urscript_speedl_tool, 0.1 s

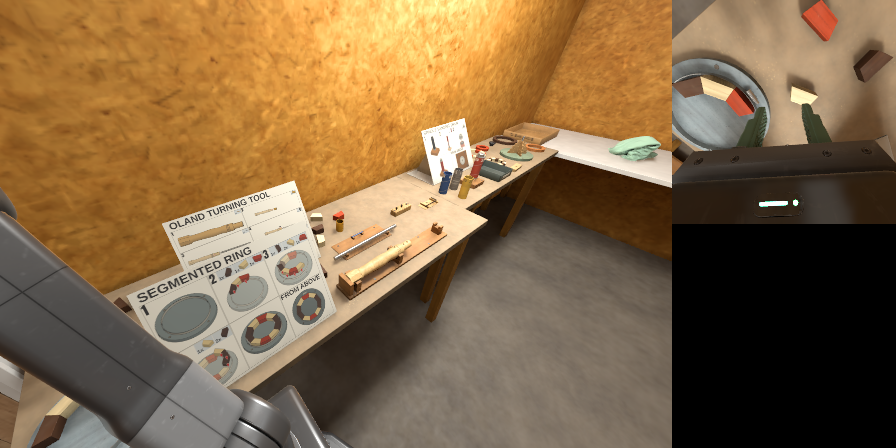R -597 566 326, 0 100 0, -21 0 98, 44. Base. Camera 689, 0 60 80, 100 0 0

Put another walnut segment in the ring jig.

speedl(in_tool([0.056, 0.182, -0.003, 0.01, -0.01, 0.76]), a=5)
rq_move(153)
set_base([0.000, 0.000, 0.00])
